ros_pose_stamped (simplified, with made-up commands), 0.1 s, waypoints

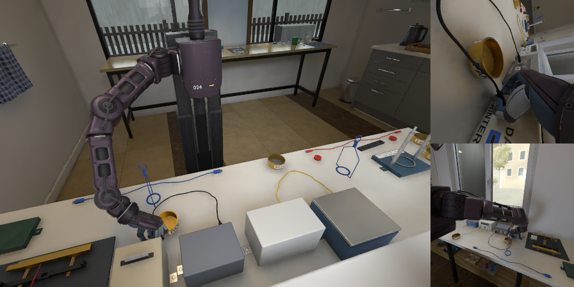R 584 -276 36, 52 0 -85, -3 100 -1, 5, tips 17 26 91, 16 49 92, 5 38 53, -8 37 46, -19 35 43. Base. Camera 925 -157 616, -79 19 -58, 26 97 -4
pose: {position: {x: 0.5836, y: -0.2760, z: 0.0359}, orientation: {x: -0.016, y: 0.963, z: -0.002, w: 0.270}}
gripper: {position: 0.0052}
thumb: {thumb_x: 0.0166, thumb_y: 0.0258, thumb_z: 0.0913}
index: {index_x: 0.0156, index_y: 0.0492, index_z: 0.0919}
middle: {middle_x: 0.0053, middle_y: 0.0380, middle_z: 0.0529}
ring: {ring_x: -0.0084, ring_y: 0.0365, ring_z: 0.0464}
little: {little_x: -0.0186, little_y: 0.0352, little_z: 0.0426}
base: {forward: 0.0000, left: 0.0000, turn_left: 0.000}

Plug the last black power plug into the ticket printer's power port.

pose: {position: {x: 0.5797, y: -0.2750, z: 0.0359}, orientation: {x: -0.012, y: 0.962, z: -0.002, w: 0.271}}
gripper: {position: 0.0172}
thumb: {thumb_x: 0.0155, thumb_y: 0.0178, thumb_z: 0.0914}
index: {index_x: 0.0136, index_y: 0.0592, index_z: 0.0909}
middle: {middle_x: 0.0053, middle_y: 0.0369, middle_z: 0.0579}
ring: {ring_x: -0.0084, ring_y: 0.0345, ring_z: 0.0514}
little: {little_x: -0.0176, little_y: 0.0322, little_z: 0.0456}
base: {forward: -0.0001, left: -0.0007, turn_left: 0.000}
